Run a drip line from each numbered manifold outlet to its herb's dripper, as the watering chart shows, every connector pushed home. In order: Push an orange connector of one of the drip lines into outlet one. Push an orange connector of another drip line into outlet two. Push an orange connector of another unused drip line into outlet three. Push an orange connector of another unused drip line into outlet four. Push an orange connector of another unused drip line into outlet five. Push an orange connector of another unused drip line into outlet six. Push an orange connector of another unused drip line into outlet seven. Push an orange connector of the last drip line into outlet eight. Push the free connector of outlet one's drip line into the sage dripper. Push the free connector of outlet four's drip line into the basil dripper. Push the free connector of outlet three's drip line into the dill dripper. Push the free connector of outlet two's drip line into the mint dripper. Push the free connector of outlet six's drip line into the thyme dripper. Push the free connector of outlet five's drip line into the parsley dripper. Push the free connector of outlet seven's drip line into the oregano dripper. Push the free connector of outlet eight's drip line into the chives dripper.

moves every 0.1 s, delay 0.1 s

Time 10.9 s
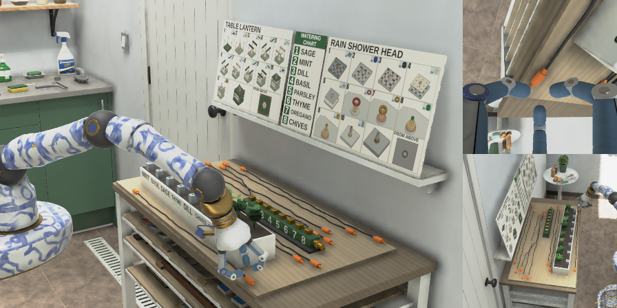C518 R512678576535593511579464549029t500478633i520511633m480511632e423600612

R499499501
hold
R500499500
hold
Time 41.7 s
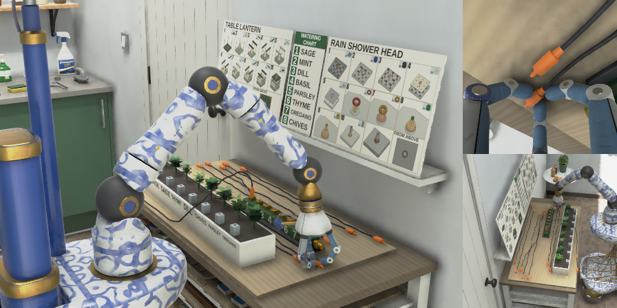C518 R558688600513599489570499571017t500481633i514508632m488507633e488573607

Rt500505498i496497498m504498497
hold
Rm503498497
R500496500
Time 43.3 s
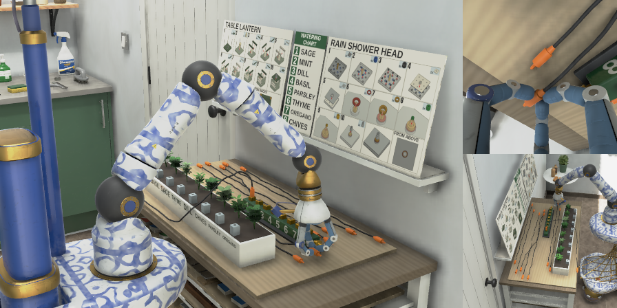C518 R556680603510599492570499572009t500484632i510507631m494507631e484569605

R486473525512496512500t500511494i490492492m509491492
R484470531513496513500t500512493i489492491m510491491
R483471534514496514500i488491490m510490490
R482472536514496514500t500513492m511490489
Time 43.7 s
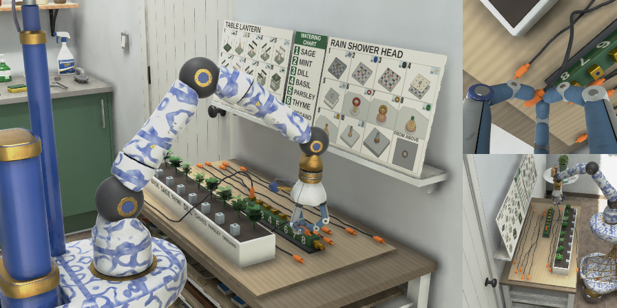C518 R549668614493599508566498575009t500484632i510507631m495507631e483566599

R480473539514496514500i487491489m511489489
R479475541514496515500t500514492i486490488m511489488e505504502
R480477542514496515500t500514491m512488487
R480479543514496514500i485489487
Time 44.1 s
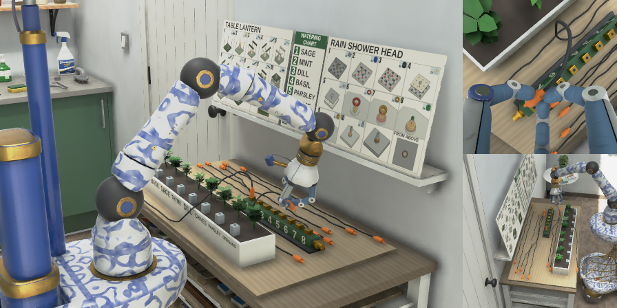C518 R540657631473593526562496578008t500484632i509507631m496508631e484566598

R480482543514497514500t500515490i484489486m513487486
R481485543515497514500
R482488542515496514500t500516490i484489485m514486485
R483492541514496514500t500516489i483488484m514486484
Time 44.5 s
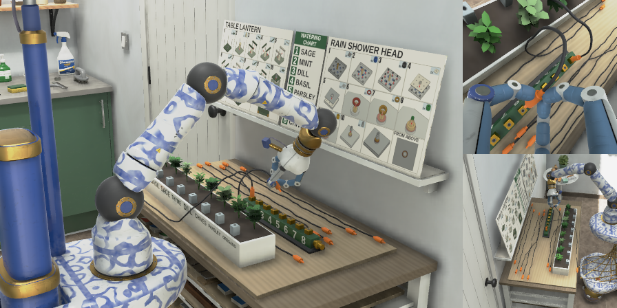C518 R532650649455579541559492580007t500485632i509507631m497508631e488569600

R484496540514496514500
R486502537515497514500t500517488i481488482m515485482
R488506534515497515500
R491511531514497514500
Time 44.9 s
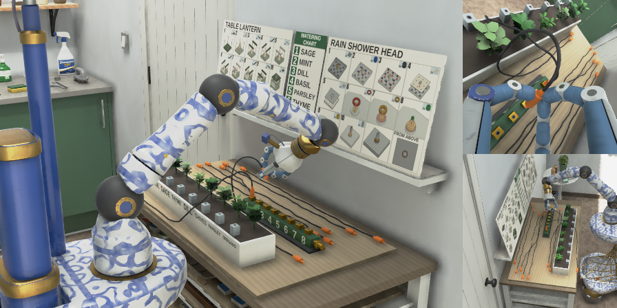C518 R525648666438560551556488582007t500485632i509507632m497508631e494577602

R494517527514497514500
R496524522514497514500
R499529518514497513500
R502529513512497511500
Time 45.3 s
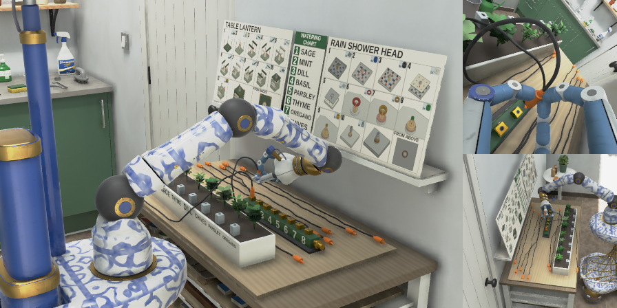C518 R522655677426535557554483582007t500485632i509507632m497508631e505592606

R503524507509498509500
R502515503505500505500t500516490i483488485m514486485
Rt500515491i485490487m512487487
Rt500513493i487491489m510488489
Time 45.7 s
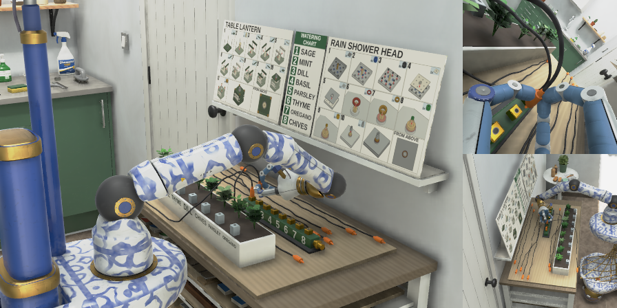C518 R523663680421521558554480582007t500485632i509507632m497508631e512609608

Rt500513492i486490488
hold
hold
hold
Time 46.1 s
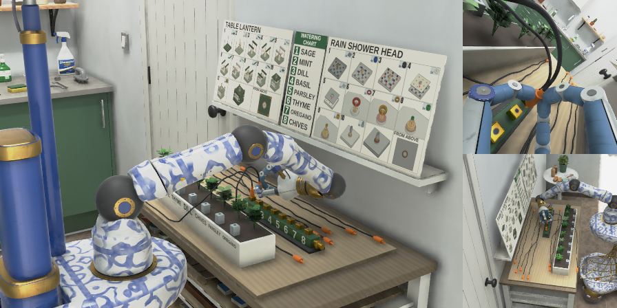C518 R523663680421521558555479581007t500485633i509507632m497508631e512609607

hold
hold
hold
hold
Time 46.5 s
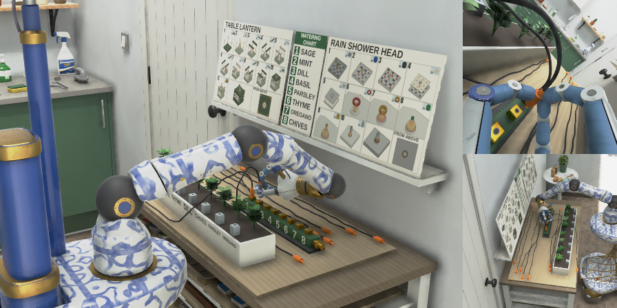C518 R523663680421521558555479581007t500485633i509507632m497508631e512609607

hold
hold
hold
hold
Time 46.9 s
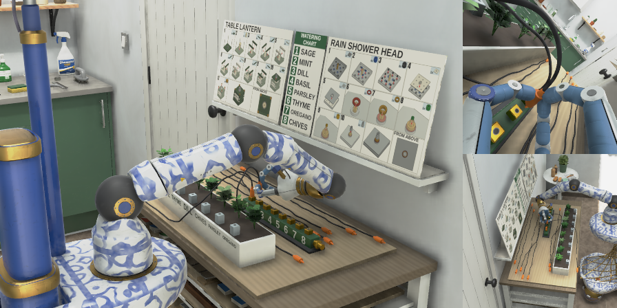C518 R523663680421521558555480581007t500485633i509507632m497508631e512609607

R501506499497499504500
R501512498494498508500
R501512500495498506500
R499508502
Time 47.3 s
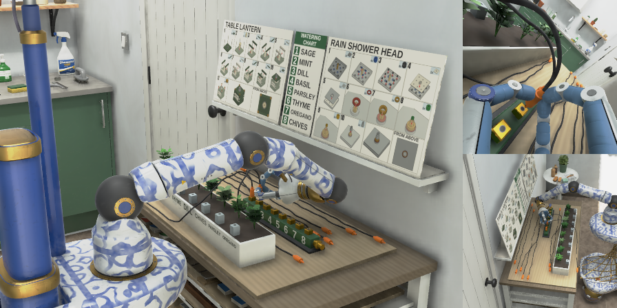C518 R523667679419519556554488583007t500485633i509507632m497508631e513613608

R498505503
R498505503
R499506501
R500506500
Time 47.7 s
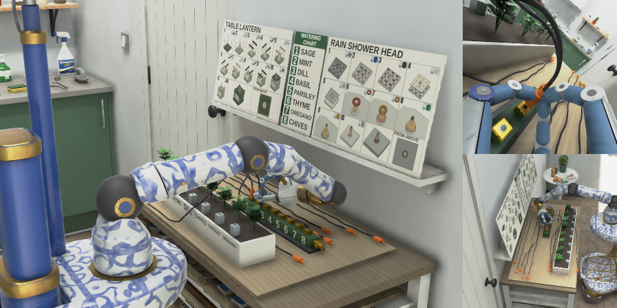C518 R523669680419519555554488583007t500485633i509507632m497508631e513617609

R500506500t500515490i484489486m512487486
Rt500517489i483488484m514486484
Rt500518488i481487482m516485482
hold
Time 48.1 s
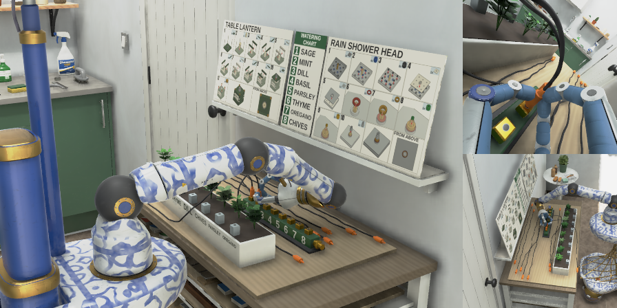C518 R522670680419519555554488583007t500485633i509507632m497508631e513618610

Ri480487481
Rm515485481
hold
hold
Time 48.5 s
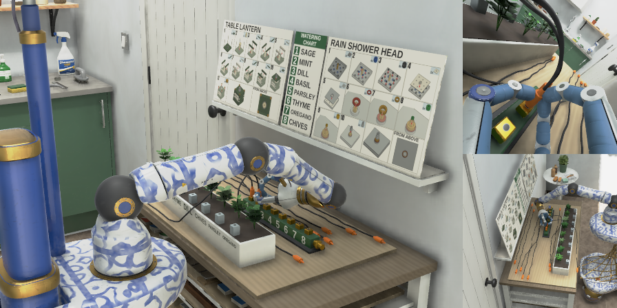C518 R522670680419519555554488583007t500485633i509507632m498508632e513618609

R501506500
R501509500
R501511500
R501512501
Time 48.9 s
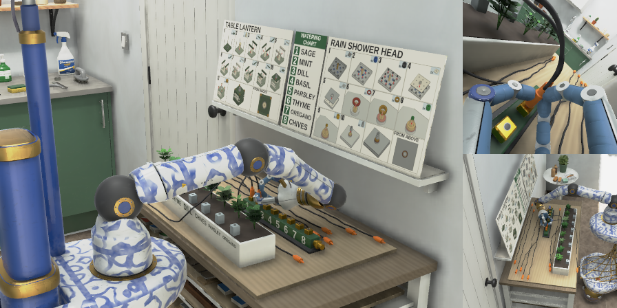C518 R522671680419519555554488583007t500485633i510507632m498508631e513618610

hold
R500508501
hold
hold
R500504501
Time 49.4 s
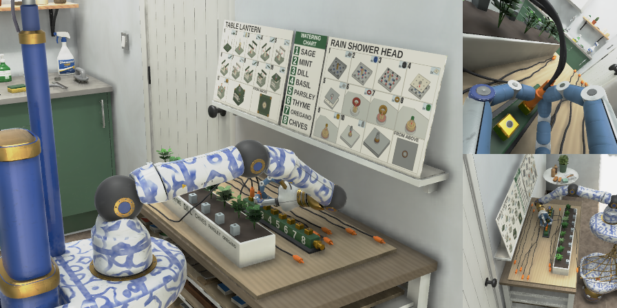C518 R523672680419518555554488583007t500485633i510507632m499508631e513619610

R500500501
R500498501e498497504
R500497501
hold
